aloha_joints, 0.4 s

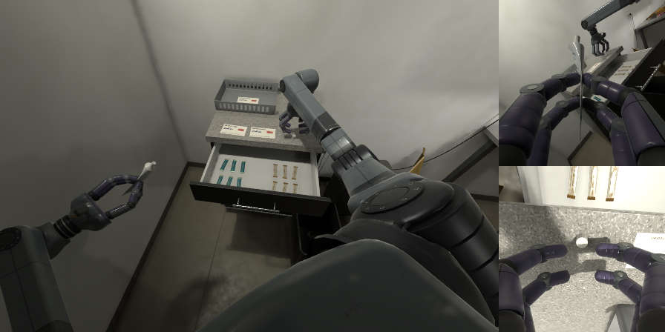R joints 30 45 -4 64 39 -93 -66, 621 -699 172, 7 -6 -100, 64 77 0, 37, tips 22 -28 156, 22 28 156, -22 28 156, -22 -28 156. L joints 8 4 1 100 91 -80 -17, 634 12 289, 19 -98 -1, -81 -15 -57, 0, tips 22 7 176, 22 -11 176, -22 -9 175, -22 7 175. Torso joints 721. Camera 113 -46 812, 53 -39 -75, -59 -80 0
[0.137, 0.072, 0.024, 1.737, 1.580, -1.401, -0.294, 0.00, 0.022, 0.007, 0.176, 0.022, -0.011, 0.176, -0.022, -0.009, 0.175, -0.022, 0.007, 0.175, 0.518, 0.791, -0.074, 1.109, 0.679, -1.618, -1.155, 0.24, 0.022, -0.028, 0.156, 0.022, 0.028, 0.156, -0.022, 0.028, 0.156, -0.022, -0.028, 0.156, 0.721]

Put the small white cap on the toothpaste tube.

[0.137, 0.072, 0.024, 1.737, 1.581, -1.401, -0.294, 0.00, 0.022, -0.015, 0.164, 0.022, 0.022, 0.157, -0.022, 0.021, 0.158, -0.022, -0.021, 0.158, 0.510, 0.776, -0.086, 1.072, 0.673, -1.569, -1.163, 0.19, 0.022, -0.024, 0.154, 0.022, 0.018, 0.153, -0.022, 0.019, 0.153, -0.022, -0.020, 0.153, 0.721]
